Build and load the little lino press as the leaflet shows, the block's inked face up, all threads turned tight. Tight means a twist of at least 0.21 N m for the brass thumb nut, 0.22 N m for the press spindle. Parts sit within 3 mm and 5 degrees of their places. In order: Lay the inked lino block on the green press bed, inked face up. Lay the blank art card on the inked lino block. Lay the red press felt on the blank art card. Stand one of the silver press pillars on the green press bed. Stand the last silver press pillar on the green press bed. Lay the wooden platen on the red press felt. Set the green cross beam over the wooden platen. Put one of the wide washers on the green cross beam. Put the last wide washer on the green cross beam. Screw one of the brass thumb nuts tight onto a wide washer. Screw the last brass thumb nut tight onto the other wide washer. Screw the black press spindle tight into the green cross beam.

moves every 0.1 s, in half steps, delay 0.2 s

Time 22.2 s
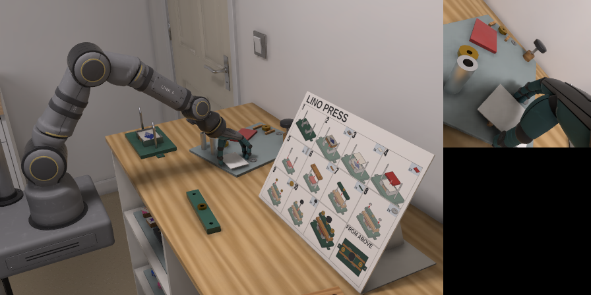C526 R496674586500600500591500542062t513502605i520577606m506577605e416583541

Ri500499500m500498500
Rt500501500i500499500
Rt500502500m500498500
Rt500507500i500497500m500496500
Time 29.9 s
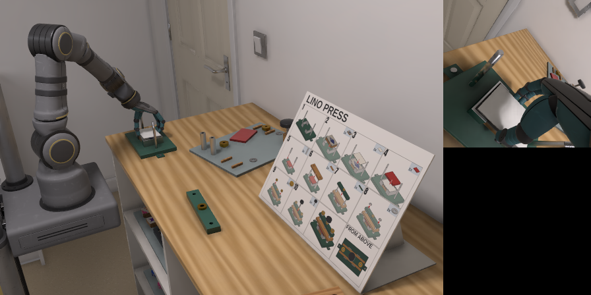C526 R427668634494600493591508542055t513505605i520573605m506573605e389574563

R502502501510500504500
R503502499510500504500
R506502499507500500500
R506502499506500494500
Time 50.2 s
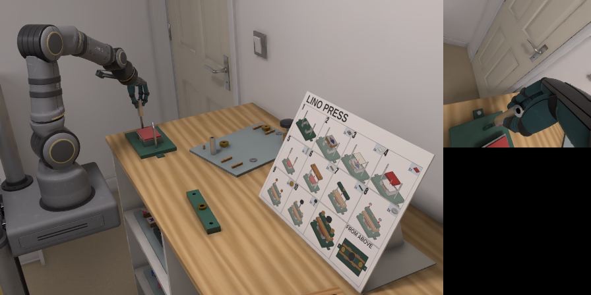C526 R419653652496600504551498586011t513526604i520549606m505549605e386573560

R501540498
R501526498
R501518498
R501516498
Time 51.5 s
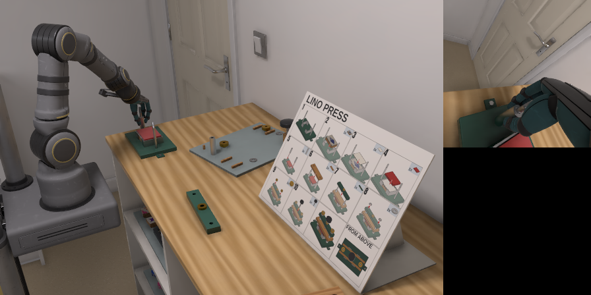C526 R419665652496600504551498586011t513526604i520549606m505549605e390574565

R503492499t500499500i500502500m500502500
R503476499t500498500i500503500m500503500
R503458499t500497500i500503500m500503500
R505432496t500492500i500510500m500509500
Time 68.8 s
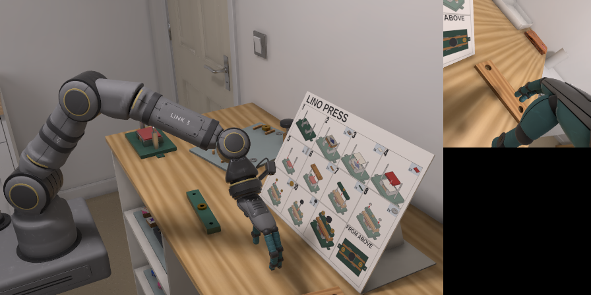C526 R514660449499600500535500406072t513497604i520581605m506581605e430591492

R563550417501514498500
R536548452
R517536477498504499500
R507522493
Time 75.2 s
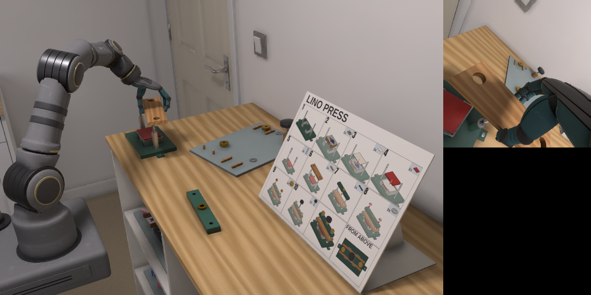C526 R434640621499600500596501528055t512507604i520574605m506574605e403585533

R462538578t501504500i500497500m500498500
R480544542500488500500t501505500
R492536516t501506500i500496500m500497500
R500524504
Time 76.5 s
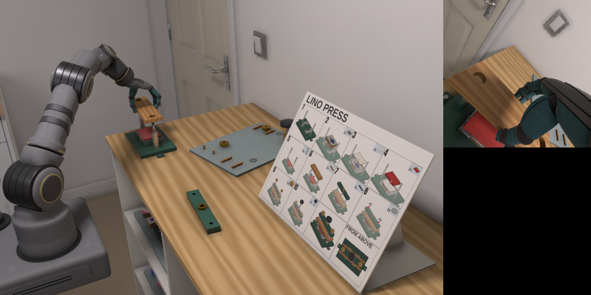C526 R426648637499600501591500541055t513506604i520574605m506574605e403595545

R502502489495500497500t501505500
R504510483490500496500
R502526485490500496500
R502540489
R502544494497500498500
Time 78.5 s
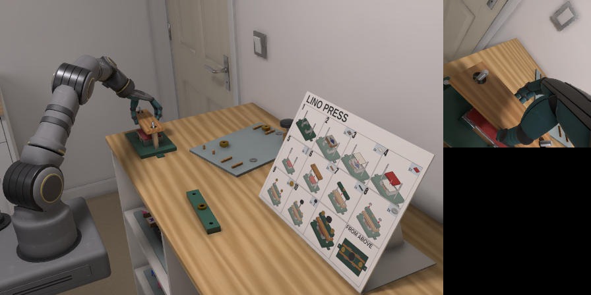C526 R426658635502600496591500541055t512507604i520574605m506574605e403596546

R500502500
R500506500500502500500
R501506498t501504500
R501506498
R501506498
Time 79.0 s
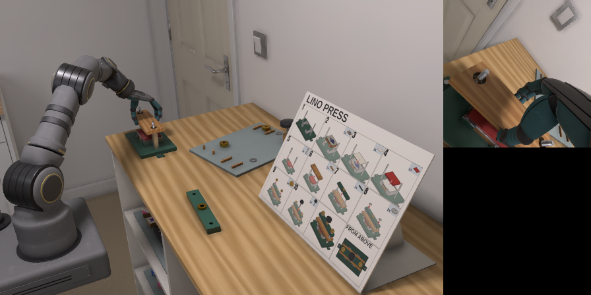C526 R426658635502600496592500540055t512507604i520574605m506574605e403596546

R501506498
R501506498
hold
hold
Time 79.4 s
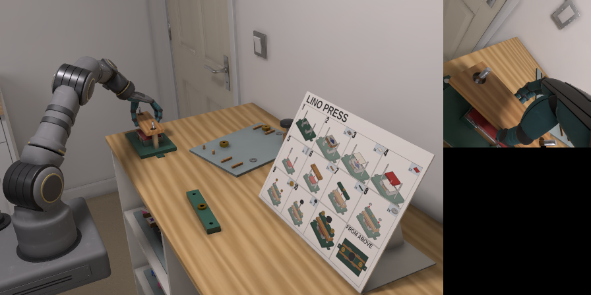C526 R426660635502600495592500540055t513506604i520574605m506574605e403597547

hold
hold
R503498499
hold
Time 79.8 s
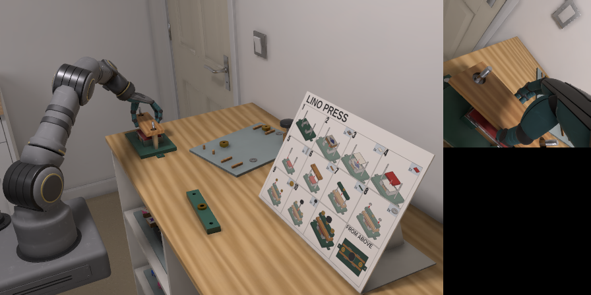C526 R426660635502600495592500540055t513506604i520574605m506574605e403597547

R503500499
hold
R503502499
hold
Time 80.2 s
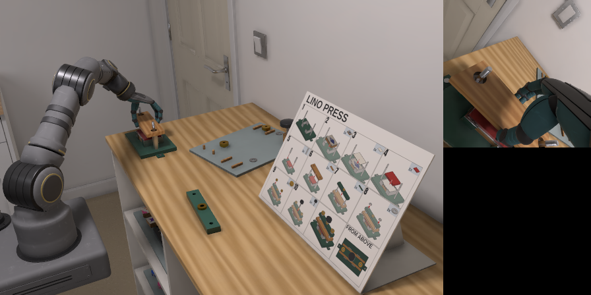C526 R426660635502600495592500540055t513506604i520574605m506574605e403597547

R504500498
hold
hold
hold
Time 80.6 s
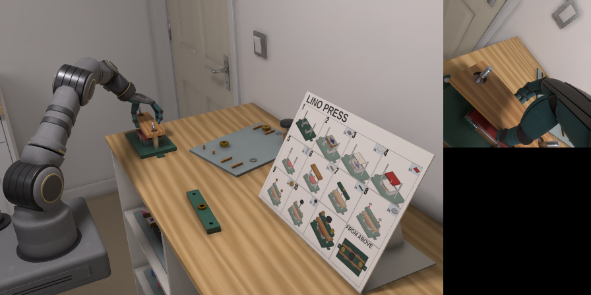C526 R427660635502600495592500540055t513506604i520574605m506574605e403597547

hold
R501508498
R499516497
R499524497
R499526497
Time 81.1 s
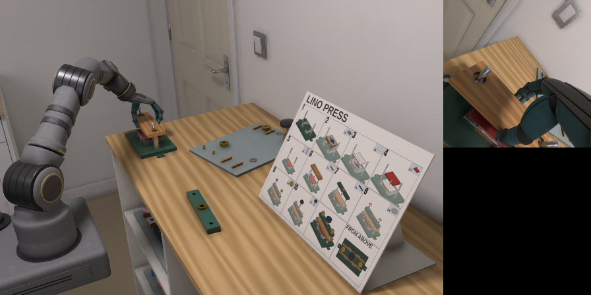C526 R427661635502600496592500540055t513506604i520574605m506574605e403597547

R499524497
R501518498
R501512498
hold
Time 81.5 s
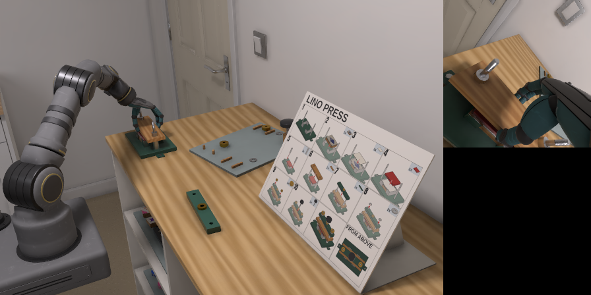C526 R426665635502600495592500540055t513506604i520574605m506574605e403598548

hold
hold
R501498498t501503500i500498500
R501496498t500501500i500499500m500499500
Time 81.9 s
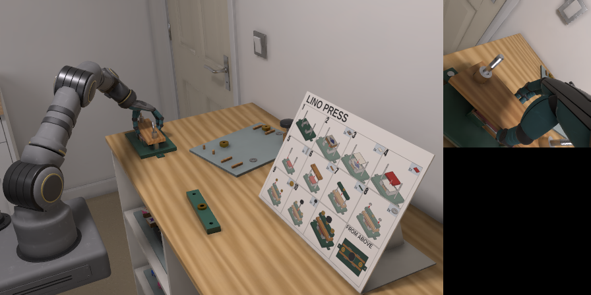C526 R426666635502600495592500540055t513506604i520574605m506574605e403598548

R501494498t500499500i500501500m500501500
R501490498t500499500i500501500m500502500
R503474495t500498500i500502500m500503500
R506460487t500497500i500503500m500503500
R522458455t500493500i500506500m500506500e512460458
R539466416t500493500i500506500e517436428
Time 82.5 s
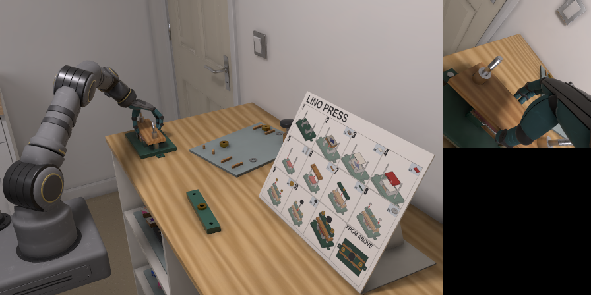C526 R426664635502600495592500540059t513504604i520576605m506577606e403597547

R556482379500502500500
R565492357502504501500i500501500
R567502346
R569504343501504503500
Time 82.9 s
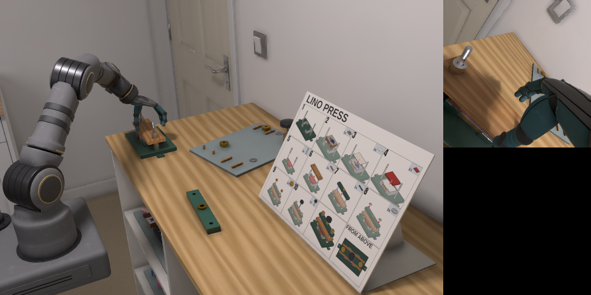C526 R432659622502600496592499540072t513497604i520582605m506582606e405586534

R570506341501504503500
R570506341
R570506341502504501500
R569506343502504501500
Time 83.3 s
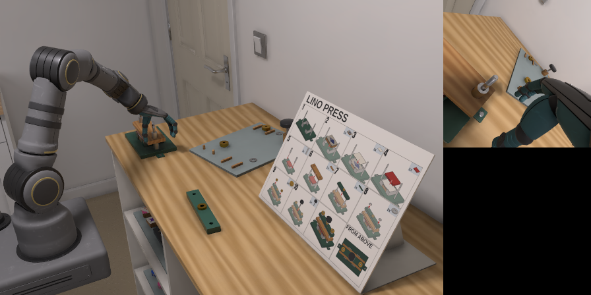C526 R443660598501600497592500538072t513497604i520582605m506582606e400576517

R569506343
R571506344500504500500
R571506344500504500500
R571506344502504501500
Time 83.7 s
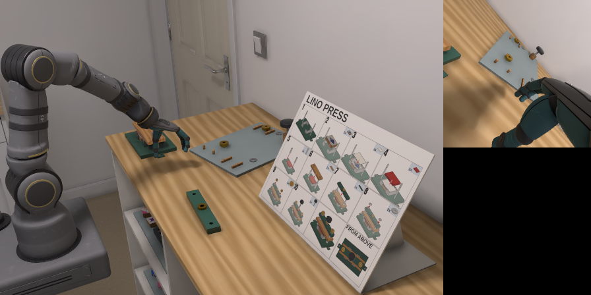C526 R454661573501600498593500537072t513497604i520582605m506582606e391573505

R571506344502504501500
R570506345502504501500
R568508349500504500500
R562510362
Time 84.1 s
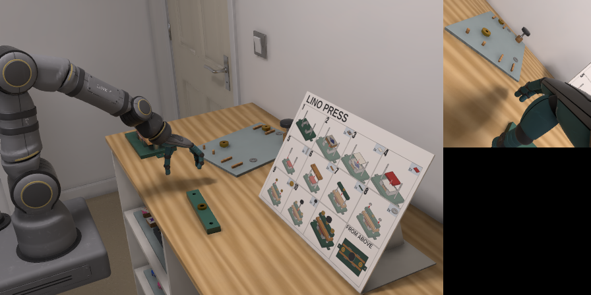C526 R465662548500600500594500535072t513497604i520582605m506582606e387572500

R546520399501502498500
R530530438
R515530469
R509522486
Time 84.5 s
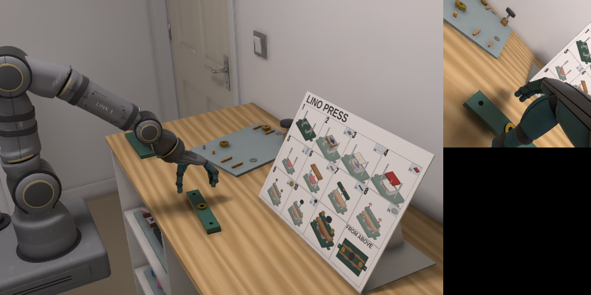C526 R474665528500600501594500533072t513497604i520582605m506582606e389572498

R504512493
hold
hold
hold
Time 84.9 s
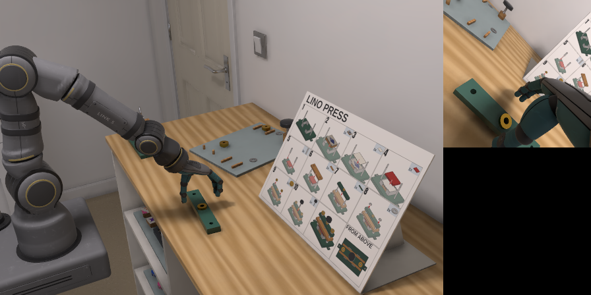C526 R475668526500600501594500533072t513497604i520582605m506582606e391572499

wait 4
R502502501
hold
hold
hold
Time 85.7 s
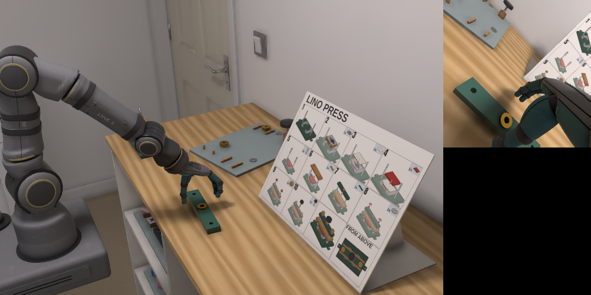C526 R475668526500600500594500533072t513497604i520582605m506582606e392572499

hold
R502510494499502502500t500507500i500493500m500495499
R503522488t500512500i500488500m500489499
R503534488t500506500i500494500m500489500
R503540492t500506500i500495500m500495500
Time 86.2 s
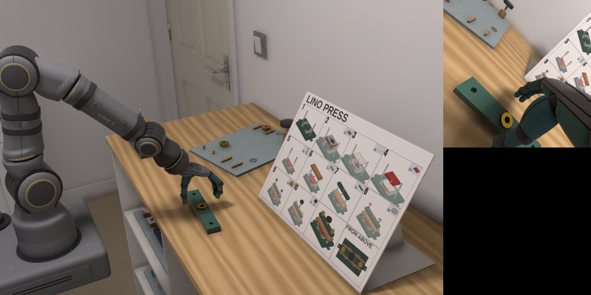C526 R475669525500600500595500533060t513503604i520575605m506577605e392573500

R503536495t500504500
R502528497498500499500t500514500i500493500m499496500
R502518497t500504500i500498500m500498500
Rt500498500
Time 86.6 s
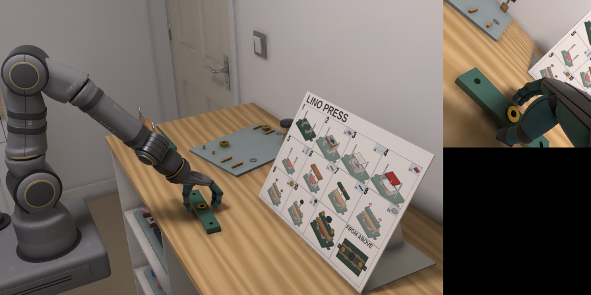C526 R475675524499600500595501532047t513511604i520569605m506571605e396573502

Ri500502500
hold
hold
hold
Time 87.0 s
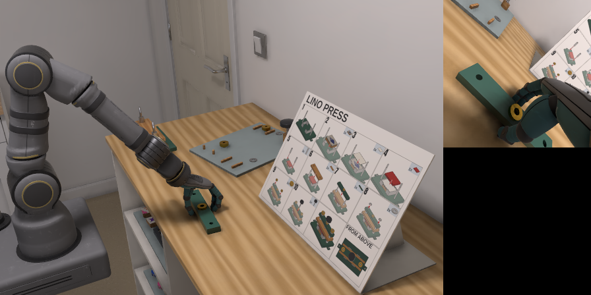C526 R475676524500600499595500532047t513509604i520569605m506569605e397573502

Rt500503500i500497500m500497500
Rt500506500i500495500m500495500
Ri500495500
Rt500505500i500495500m500495500
Rt500504500i500495500m500495500
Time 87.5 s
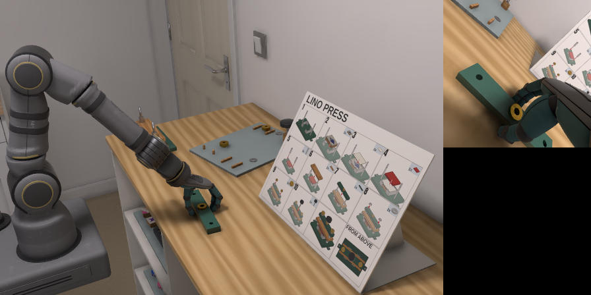C526 R475676524500600499595500532039t513513604i520565605m506565605e397573502

Rt500504500i500495500m500495500
Rt500504500i500495500m500495500
Rt500501500i500499500m499500500
Rt501512498i499495499m499495499
Rt502524493i499489497m499490496
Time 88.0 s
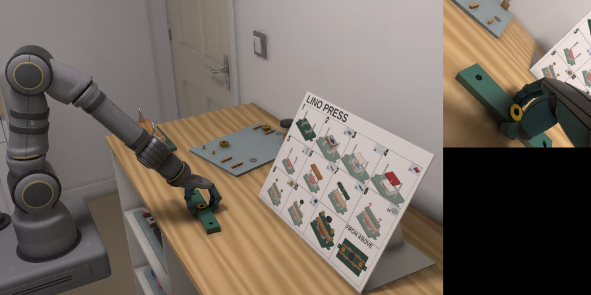C526 R475676524500600499595500532031t513516605i520560606m505561605e397573502

R500496500t503532488i498485495m500485494
R502484501t503530489
R502470501t503531488i498483495m499484494
R502458501m499484494
R501456498
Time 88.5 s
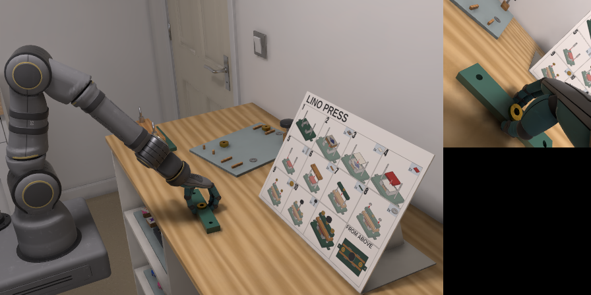C526 R475674524500600500595500533028t513519604i519560605m505560605e396573502

R502464497
hold
hold
hold
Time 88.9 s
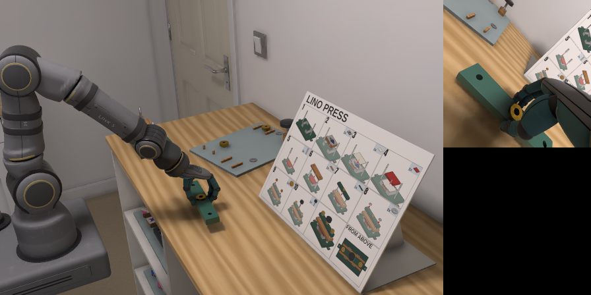C526 R475669524500600499595500532028t513519604i520560605m505560605e392573499

hold
hold
B500501500
B502507500
B506517500
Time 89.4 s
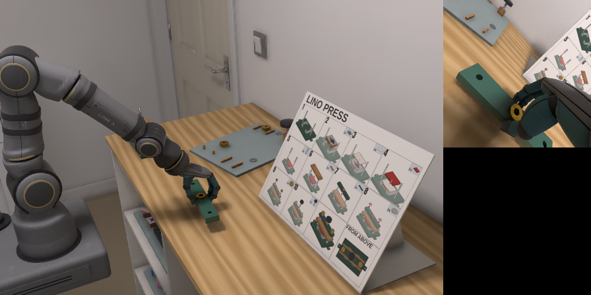C526 R475669524500600499595500532028t513519604i520560605m505560605e392573499

B509530500
B513542499
B515551499
B517556499
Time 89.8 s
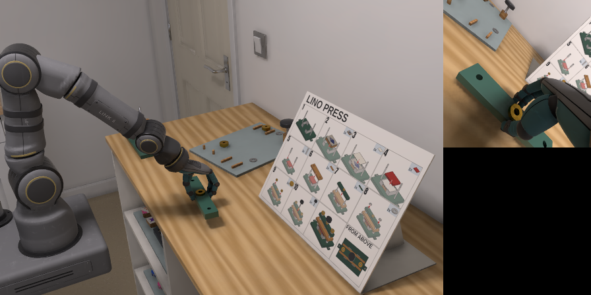C526 R474669533500600500595500532028t513519604i520560605m505560605e390573512

B518559500
B519560500
B518558499
B516552499
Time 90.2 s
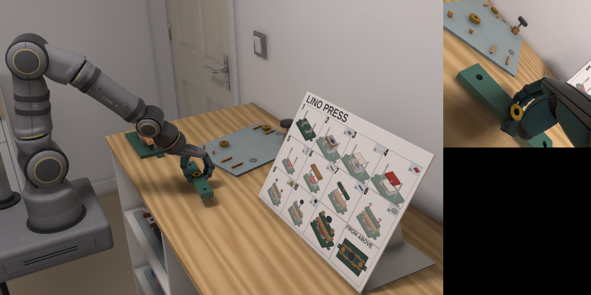C526 R470669559500600499595500532028t513519604i520560605m505560605e386573538

B513544499
B510534500
B507522500
B503510500
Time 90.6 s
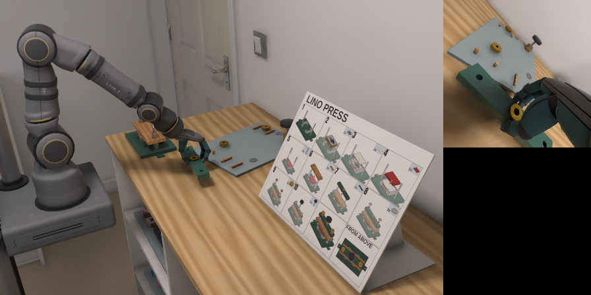C526 R467669581500600499595500532028t513519604i520560605m505560605e384573558

hold
hold
hold
hold
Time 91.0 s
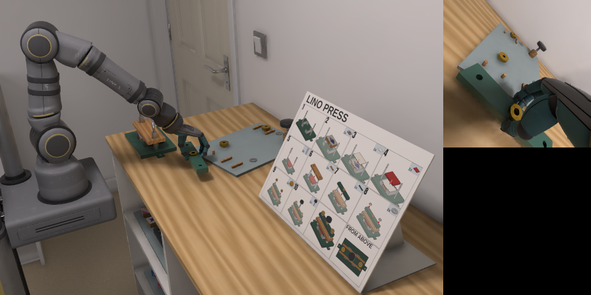C526 R467669585500600499595500532028t513519604i520560605m505560605e383573560

Rt502531488
hold
hold
R499480502
